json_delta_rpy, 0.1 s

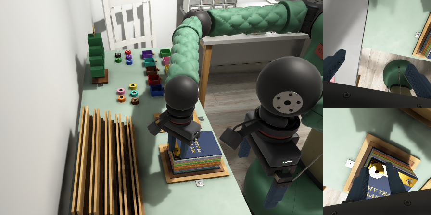R 826 236 91, 0 0 -100, 58 -82 0, 31. L 745 478 256, -1 0 -100, -8 -100 0, 110. Camera 1006 752 684, -19 -76 -62, -97 24 1

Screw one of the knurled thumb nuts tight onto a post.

{"right": {"position": {"x": -0.1, "y": -0.5, "z": -0.1}, "rotation": {"roll": -0.1, "pitch": 0.0, "yaw": -12.0}, "grip": 0.15}}
